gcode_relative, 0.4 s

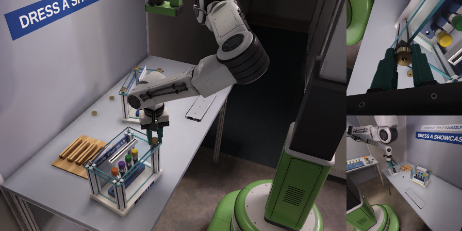R 422 267 184, 1 -1 -100, 79 61 0, 24. Base. Camera 37 965 906, 33 -72 -61, -91 -42 1

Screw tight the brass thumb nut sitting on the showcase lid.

G91 G1 X-0.3 Y-0.4 Z-0.3 A0.5 B0.1 C-51.1 S0.4
